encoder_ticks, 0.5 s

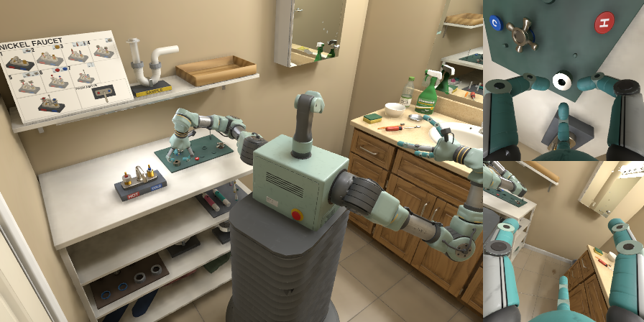R joints 41 46 19 117 -90 100 -133, 398 -250 293, 29 95 -9, 95 -30 -4, 142, tips 0 -82 147, 71 41 147, -71 41 147. L joints 71 51 84 124 -20 -140 11, -22 641 46, -4 29 -96, 58 -77 -26, 46, tips 0 31 132, 27 -16 133, -27 -15 132. Torso joints 247. Base. Camera -793 -466 861, 63 56 -54, 66 -75 -1
2517,2571,2263,3374,1022,3189,531,142,0,-82,147,71,41,147,-71,41,147,2860,2632,3003,3460,1821,452,2175,46,0,31,132,27,-16,133,-27,-15,132,247,0,0,2048

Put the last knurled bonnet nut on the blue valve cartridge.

2517,2571,2263,3374,1021,3189,531,142,0,-82,147,71,41,147,-71,41,147,2835,2675,3065,3275,1747,427,2169,46,0,32,132,27,-16,133,-27,-15,132,247,0,0,2048
